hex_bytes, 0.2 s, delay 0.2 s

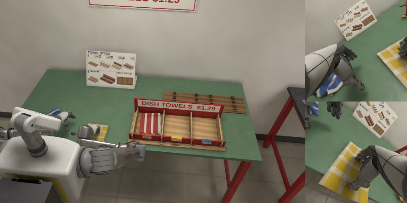R -395 1345 1019, 0 100 1, 13 -1 99, 82, tips 11 3 134, 24 102 135, 6 100 135, -11 103 132. L -556 1290 1096, 11 98 16, -11 17 -98, 92, tips 10 4 134, 25 -105 136, 7 -105 136, -12 -106 132. Base. Camera 1363, 1 70 72, 100 -1 0

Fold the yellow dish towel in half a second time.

7F97FC7DD7F280D8002AC80080080080080080080080C7FE8008008007F980280080680C7FF2677FB7EA7F980080D8008008148007FF82F800800800800
